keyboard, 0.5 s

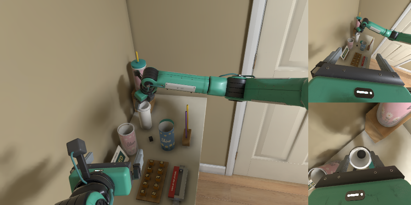R -137 763 916, -29 92 27, 68 0 73, 66. L -137 439 342, 4 45 89, 100 -3 -3, 110. Base. Camera 926, -6 64 77, 99 10 0

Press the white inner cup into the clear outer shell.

R> r23 x10
